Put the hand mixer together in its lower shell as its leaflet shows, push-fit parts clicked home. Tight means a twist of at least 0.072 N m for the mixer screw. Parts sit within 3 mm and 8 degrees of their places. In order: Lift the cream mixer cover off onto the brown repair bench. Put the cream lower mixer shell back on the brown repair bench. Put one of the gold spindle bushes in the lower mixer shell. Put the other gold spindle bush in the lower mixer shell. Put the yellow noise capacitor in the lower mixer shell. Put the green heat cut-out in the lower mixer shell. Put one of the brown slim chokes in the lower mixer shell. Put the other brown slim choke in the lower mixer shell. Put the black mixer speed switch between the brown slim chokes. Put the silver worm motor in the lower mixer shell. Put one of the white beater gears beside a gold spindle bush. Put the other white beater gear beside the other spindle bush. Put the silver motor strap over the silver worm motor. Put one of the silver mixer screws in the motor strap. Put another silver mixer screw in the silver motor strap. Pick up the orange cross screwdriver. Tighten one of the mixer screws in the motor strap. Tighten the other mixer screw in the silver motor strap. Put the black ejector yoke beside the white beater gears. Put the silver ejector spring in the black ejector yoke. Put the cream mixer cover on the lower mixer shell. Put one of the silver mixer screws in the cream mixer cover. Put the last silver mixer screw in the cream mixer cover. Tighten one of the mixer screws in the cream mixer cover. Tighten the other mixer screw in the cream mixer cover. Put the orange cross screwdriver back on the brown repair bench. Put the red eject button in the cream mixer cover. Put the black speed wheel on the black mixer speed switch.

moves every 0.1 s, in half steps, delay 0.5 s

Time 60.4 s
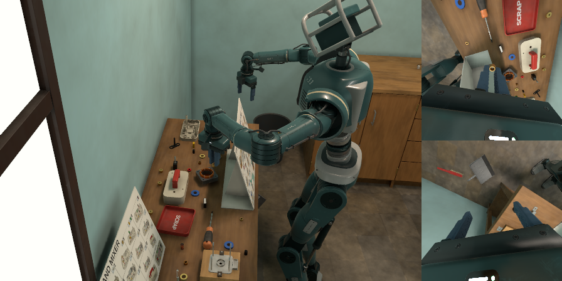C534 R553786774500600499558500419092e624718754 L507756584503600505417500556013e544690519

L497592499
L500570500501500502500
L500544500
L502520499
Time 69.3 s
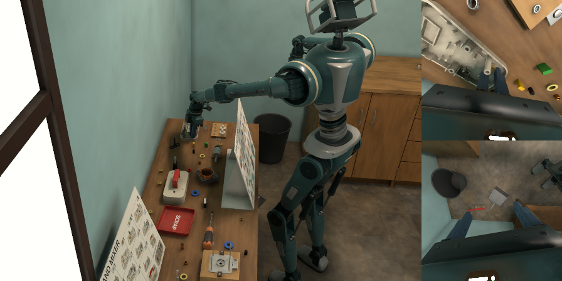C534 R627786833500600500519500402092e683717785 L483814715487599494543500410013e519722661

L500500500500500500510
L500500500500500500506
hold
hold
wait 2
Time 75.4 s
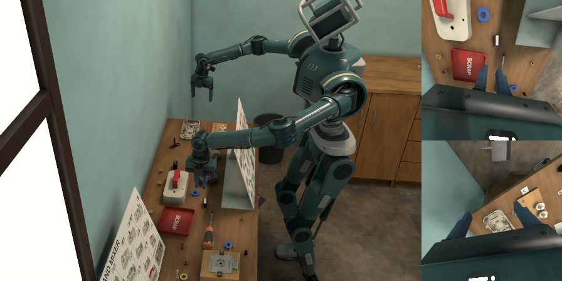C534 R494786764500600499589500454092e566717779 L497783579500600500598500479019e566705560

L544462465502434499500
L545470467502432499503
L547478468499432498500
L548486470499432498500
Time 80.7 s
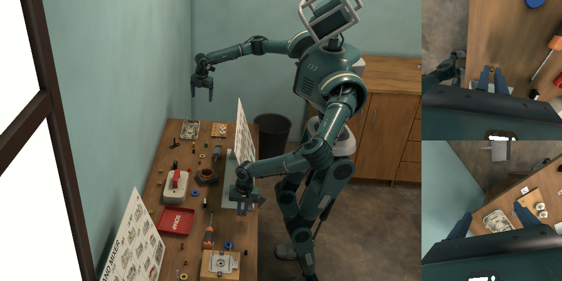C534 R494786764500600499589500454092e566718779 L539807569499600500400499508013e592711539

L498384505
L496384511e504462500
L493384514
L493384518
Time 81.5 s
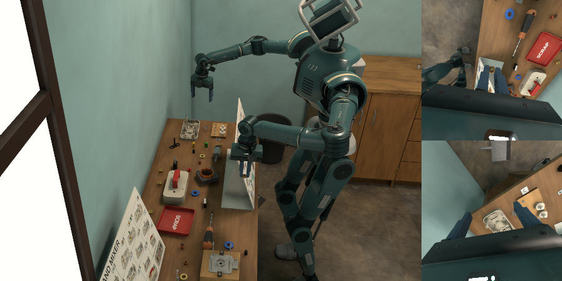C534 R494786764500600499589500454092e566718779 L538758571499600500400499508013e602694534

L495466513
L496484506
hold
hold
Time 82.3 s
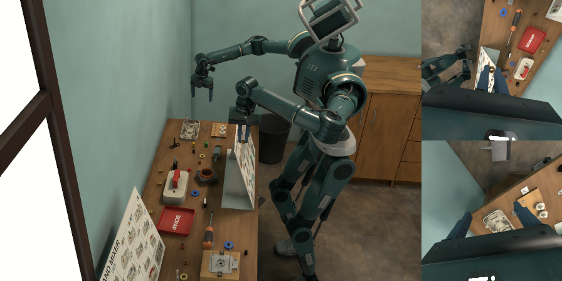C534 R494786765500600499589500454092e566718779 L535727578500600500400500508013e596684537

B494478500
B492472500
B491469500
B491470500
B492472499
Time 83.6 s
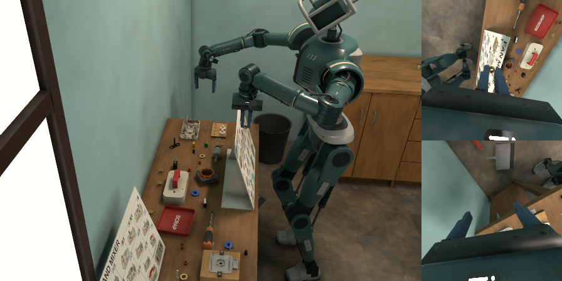C534 R498787790500600499589499454092e571718803 L539727603500600500400500508013e600684561

B500499453
B500500445
B500500438
B500500433
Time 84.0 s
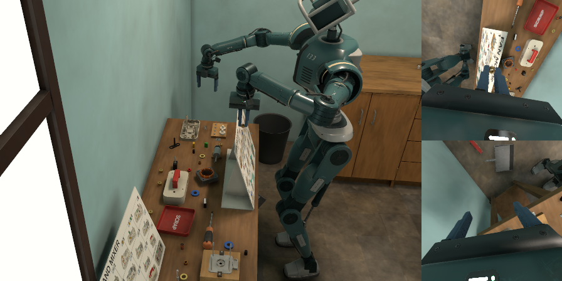C534 R502786794500600500587500451092e574718806 L535727606500600500401500512013e597684563

B500500428
B500500425
B500500423
B500500422
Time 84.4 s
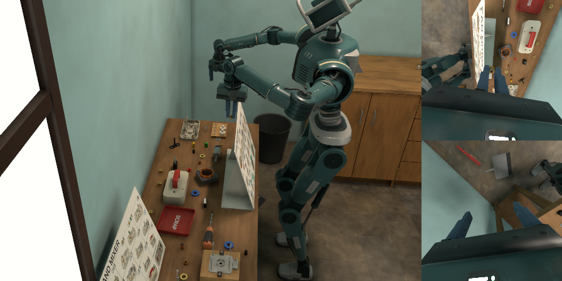C534 R520786814500600499578500438092e591718813 L524727623500600500404500527013e579684570

B500500423
B500500425
B500500429
B500500434
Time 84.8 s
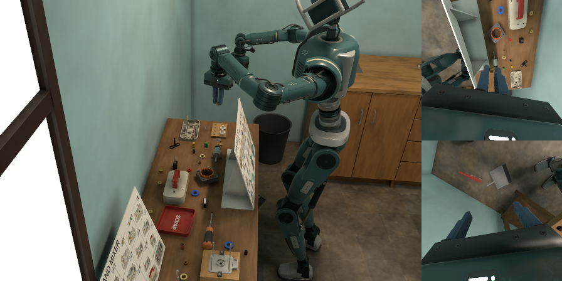C534 R551786837500600499562500422092e619718821 L512727650500600500412500548013e554684585

B500500440
B500500446
B500500454
B500500463
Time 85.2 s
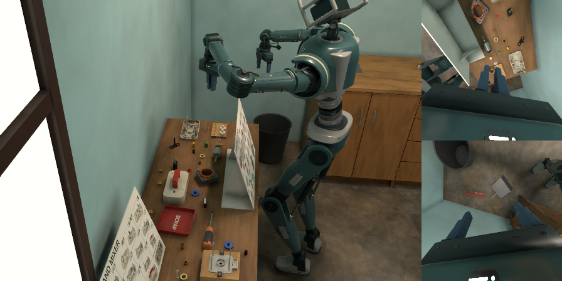C534 R588786853500600499542500409092e650718821 L506727681500600500426500567013e531684608

B500500473
B500500483
B500500493
hold
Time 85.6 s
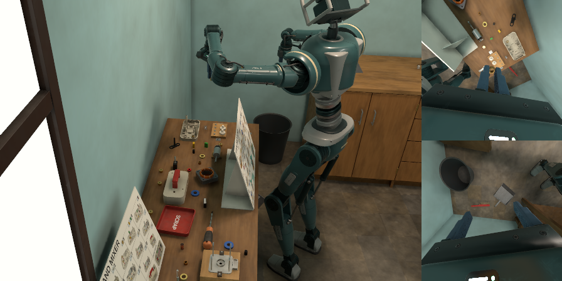C534 R618786859500600499525500403092e675718816 L506727705500600500439500580013e518684629

hold
L500484500
L498474501
L479488503500502500500
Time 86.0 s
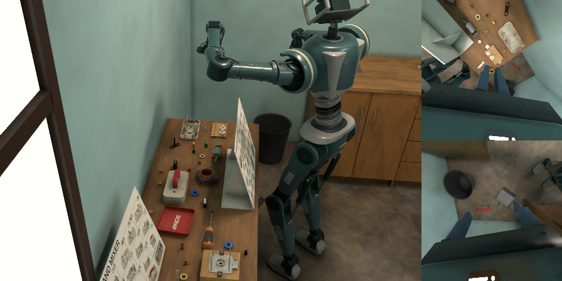C534 R631786860500600499518500402092e686718812 L508727714500600500445500584013e513684640

L458516503500504500500
L445554504500506500500
L439582505500508500500
L437598506501510502500
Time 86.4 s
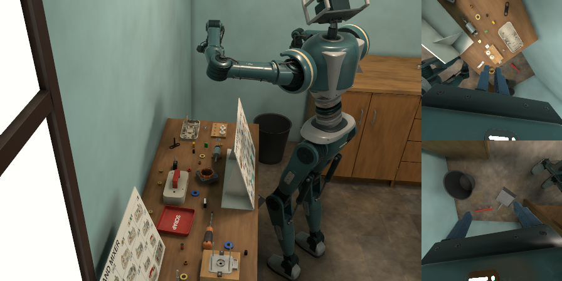C534 R630786860500600500518500402092e686718812 L507725714500600500445500584013e513684640

L439606505501510502500
L444610503501512502500
L449612503501512502500e494532522
L454614505501512502500e497530528
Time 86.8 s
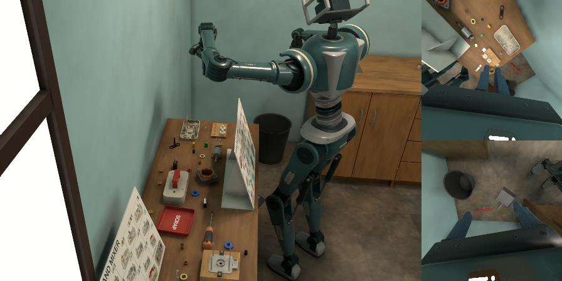C534 R630786860500600500518500402092e686718812 L498732715501600500448500586013e512685642

L460616504501514502500
L467620504500514500500
L475618502502512499500
L484616503503510501500
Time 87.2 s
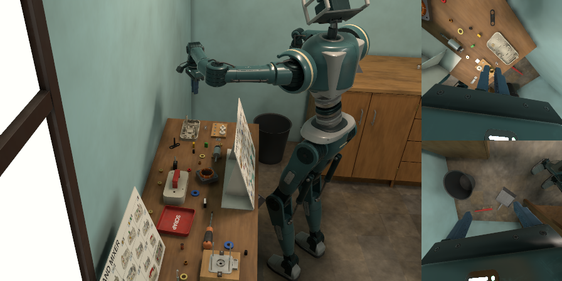C534 R630786860500600500518500402092e686718812 L485755715500600500456500590013e511693645

L490610502501508502500
L496592502501506502500
L498572501501506502500
L498548501
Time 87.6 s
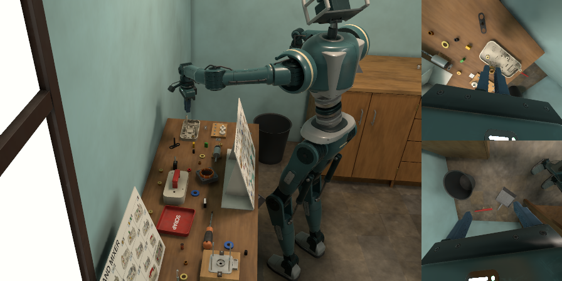C534 R630786860500600500518500402092e686718812 L477781716501600499465501594013e510702653

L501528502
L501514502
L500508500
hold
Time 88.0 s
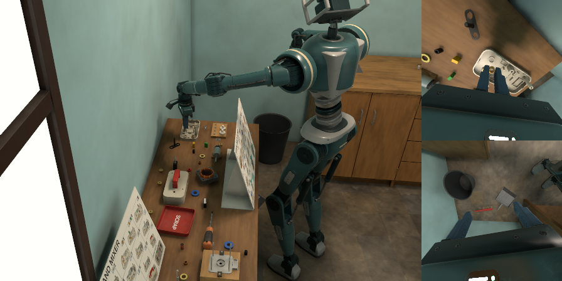C534 R630786860500600500518500402092e686718812 L475803716500600500471500596013e511713660

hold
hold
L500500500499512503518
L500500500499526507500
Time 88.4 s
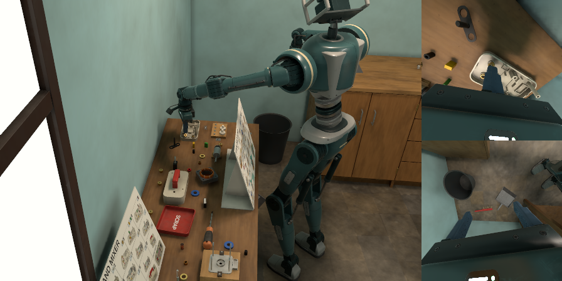C534 R630786860500600500518500402092e686718812 L475809716500600500472500596000e512717663

L499500498499542512500
L499500498500558515500
L500500500503574521500
L500500500507586525500
L499498498510588524500
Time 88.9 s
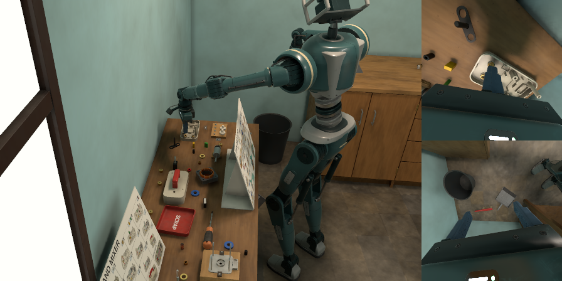C534 R630786860500600500518500402092e686718812 L475810716499600500476500597001e512717663

L499500498513588520500
L500500500516582517500
L500500500517574514500e505496461
L500500500518568512500
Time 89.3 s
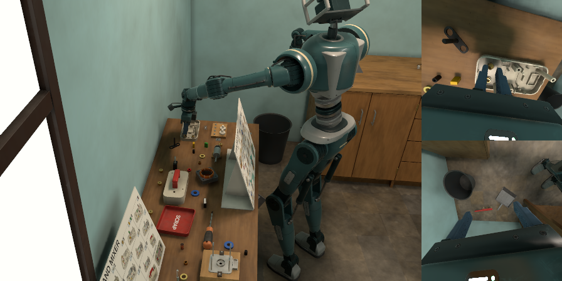C534 R630786860500600499518500402092e686718812 L474810716487599503519500598018e512716659

L498498501517562508500
L499498498513554505500
L499500498512542503500e512526482
L500500500510528502500
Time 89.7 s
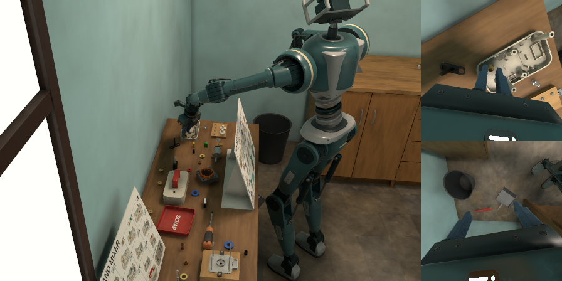C534 R630786860500600499518500402092e686718812 L474810716480595524576500565018e512714648

L500500500503514501500
hold
hold
hold
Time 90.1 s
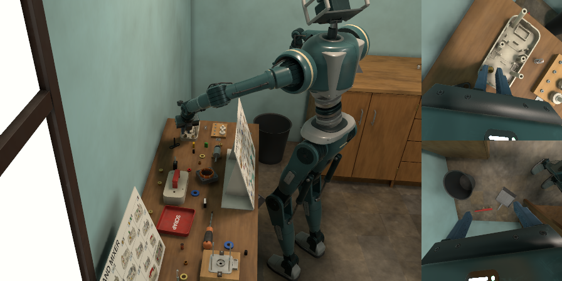C534 R630786860500600500518500402092e686718812 L474809716490590542597500524018e514716642

L500502500
L500504500502494499500
L500508500502490499500
L501510497
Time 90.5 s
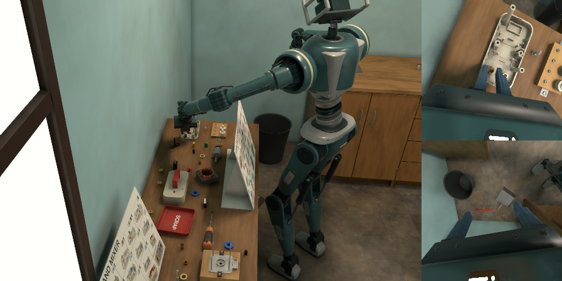C534 R630786860500600500518500402092e686718812 L474809716495588546599500511018e515719641

L500510500498498501500
L500510500
L500510500
L499510498
L500508500
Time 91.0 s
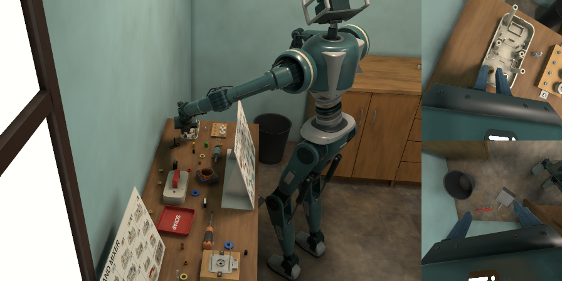C534 R630786860500600500518500402092e686718812 L474810716493588547599500515018e515719641

L500506500
L500504500
hold
hold
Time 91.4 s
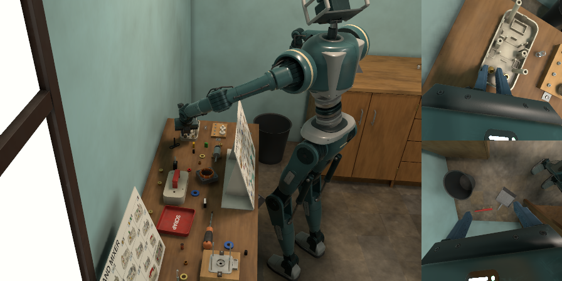C534 R630786860500600500518500402092e686718812 L474813716493588546599500516018e515720642

L500500500500500500482
hold
hold
hold
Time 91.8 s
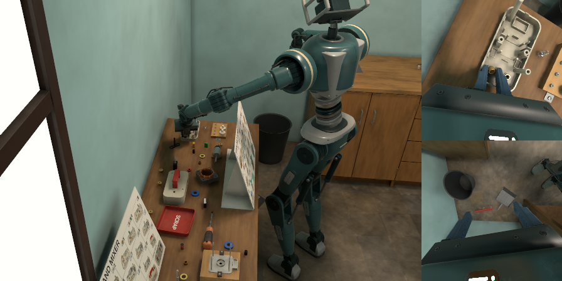C534 R630786860500600500518500402092e686718812 L474814715493588546599500516018e515721642

hold
L500498500
L501496502
L500494500493502499500
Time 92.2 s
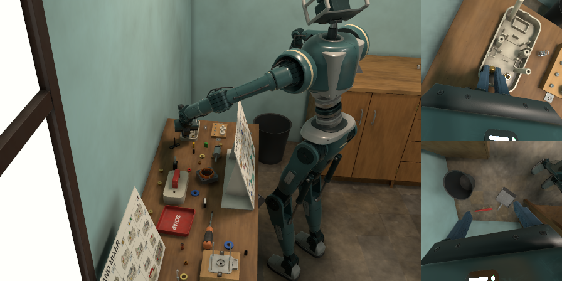C534 R630786860500600500518500402092e686718812 L474814716493588546599500516012e515721642

L500494500482504499500
L501494502467506499500
L500496500454508499500
L498498501446510497500
L497498499442510497500
L499498498442510497500
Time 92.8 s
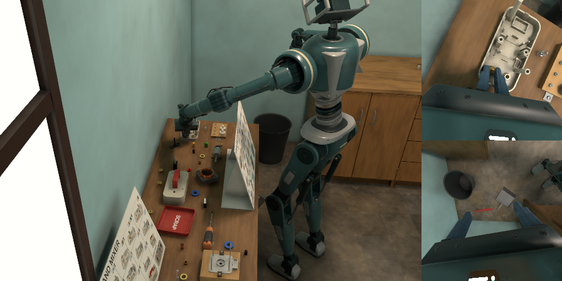C534 R630786860500600500518500402092e686718812 L474813715493589544599500515012e515721643

L500498500449510498500
L501500502462508499500
L501500502476504500500
L502500499487502499500
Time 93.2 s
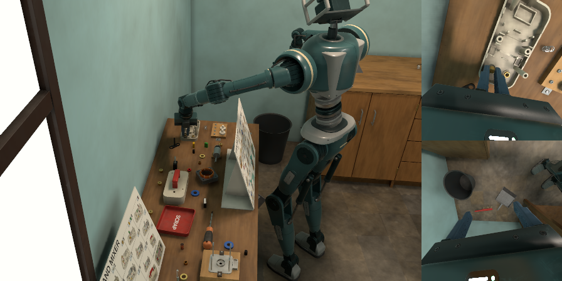C534 R630786860500600500518500402092e686718812 L474812716497599515600502509012e512718656

hold
hold
L500502500
L500504500
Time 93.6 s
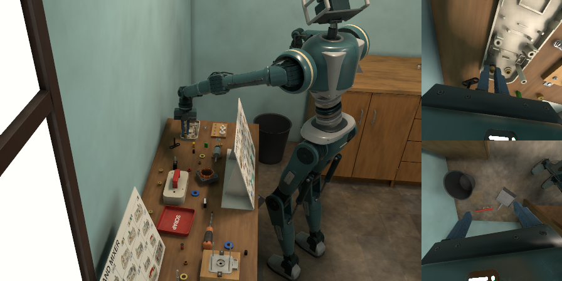C534 R630786860500600500518500402092e686718812 L474812716498597478600502501012e515720678

L500506500
L500508500
L500508500
L501508502
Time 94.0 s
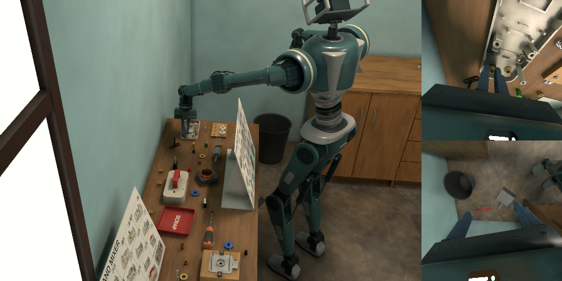C534 R630786860500600500518500402092e686718812 L474812716498596472600502500012e517721682

L500500500
hold
hold
hold
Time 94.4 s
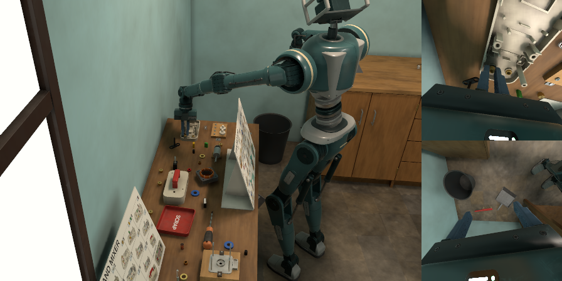C534 R630786860500600500518500402092e686718812 L474813716499596472600502500012e517722682

hold
hold
L501500502
hold
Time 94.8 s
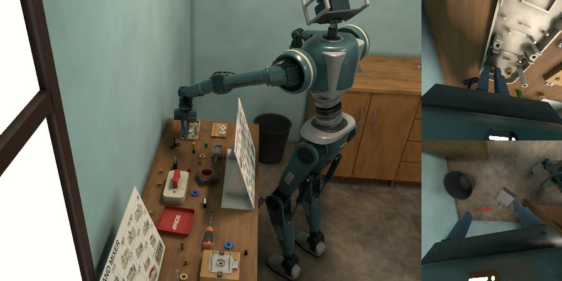C534 R630786860500600499518500402092e686718812 L474813715499596472600502500012e517722682

L501502502
L501502502
hold
L501502502
hold
L501502502
hold
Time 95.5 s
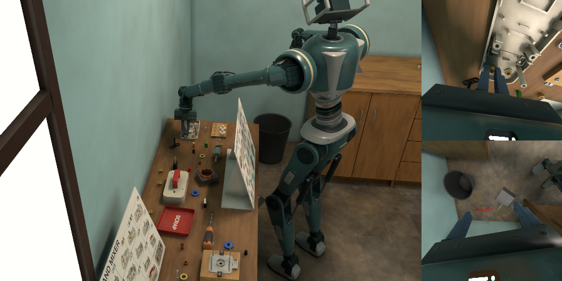C534 R630786860500600500518500402092e686718812 L474813716499596472600502500012e517722683

L500506500
L500508500
L499510498
L500502500
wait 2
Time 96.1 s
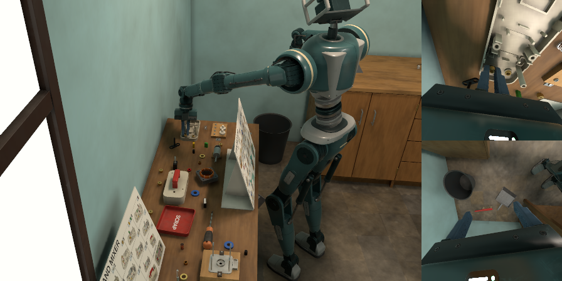C534 R630786860500600500518500402092e686718812 L474813716499596472600502500012e518722683

L499498498
hold
hold
hold
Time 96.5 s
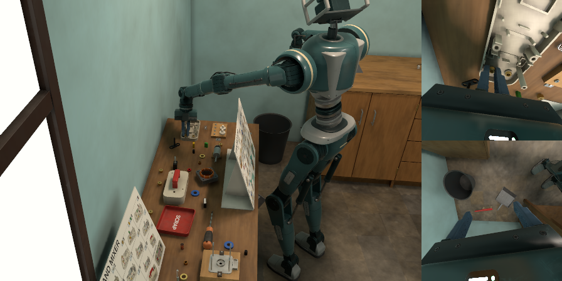C534 R630786860500600499518500402092e686718812 L474814716499596472600501500012e518723683

hold
L499500498500500504500
hold
L500502500
L500502500501500502500
L500504500
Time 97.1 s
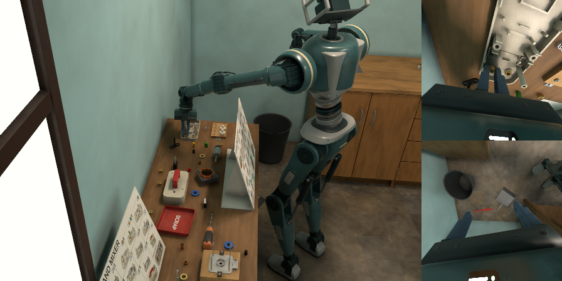C534 R630786860500600500518500402092e686718812 L474813716499596472600501500012e518722683

L500504500
hold
L500504500
L500504500
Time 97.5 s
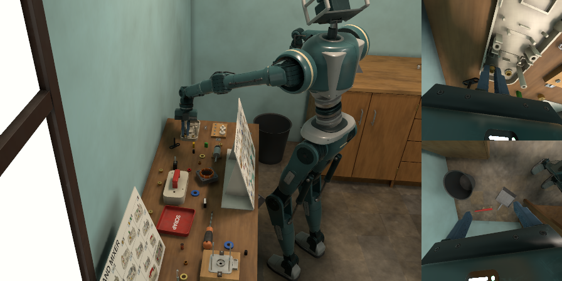C534 R630786860500600500518500402092e686718812 L474813716497596472600504500012e517722682

L500506500
hold
L500500500
hold
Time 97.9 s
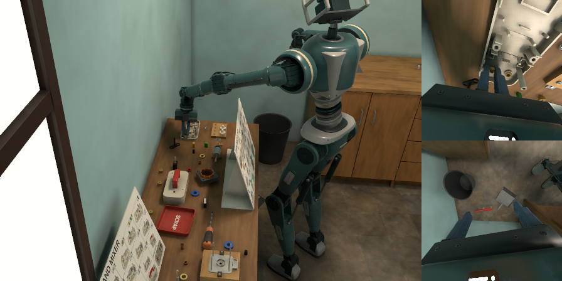C534 R630786860500600500518500402092e686718812 L474814716496596473600504500012e517722682

hold
hold
hold
hold
L500502500500500500510
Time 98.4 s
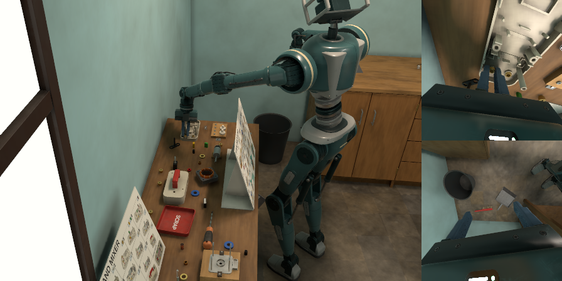C534 R630786860500600500518500402092e686718812 L474814716496596472600504500012e517722682

L500502500500500500506
hold
hold
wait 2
L500488500
